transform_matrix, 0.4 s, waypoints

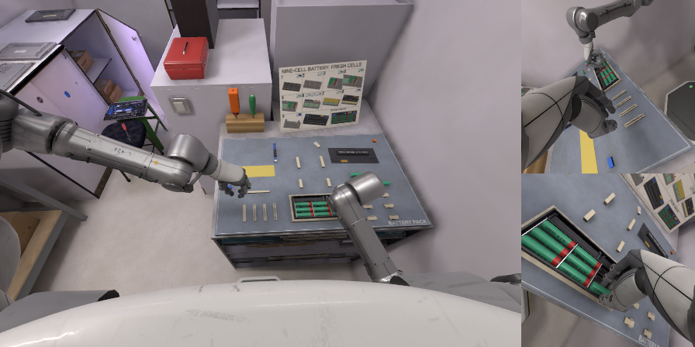R 405 -321 51, -34 -16 -93, 94 -6 -34, 12, tips 16 35 134, 26 63 136, 7 64 135, -11 47 60. L 444 68 147, 0 0 -100, 2 100 0, 12, tips 16 -36 134, 25 -65 135, 6 -65 135, -11 -44 71. Base. Camera 125 -3 750, 55 -2 -84, -4 -100 0
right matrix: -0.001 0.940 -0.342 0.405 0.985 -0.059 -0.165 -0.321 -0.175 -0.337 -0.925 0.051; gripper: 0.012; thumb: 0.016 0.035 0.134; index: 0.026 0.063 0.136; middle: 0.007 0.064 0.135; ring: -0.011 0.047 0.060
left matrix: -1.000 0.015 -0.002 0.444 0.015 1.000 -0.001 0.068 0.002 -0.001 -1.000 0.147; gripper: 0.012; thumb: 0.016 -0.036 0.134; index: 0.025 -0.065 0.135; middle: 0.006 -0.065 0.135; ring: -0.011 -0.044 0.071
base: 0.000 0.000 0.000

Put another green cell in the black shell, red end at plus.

right matrix: -0.001 0.940 -0.341 0.406 0.996 -0.031 -0.088 -0.318 -0.093 -0.339 -0.936 0.051; gripper: 0.000; thumb: 0.016 0.050 0.130; index: 0.024 0.054 0.133; middle: 0.006 0.058 0.132
left thumb: 0.016 -0.037 0.133; index: 0.025 -0.064 0.135; ring: -0.011 -0.044 0.070
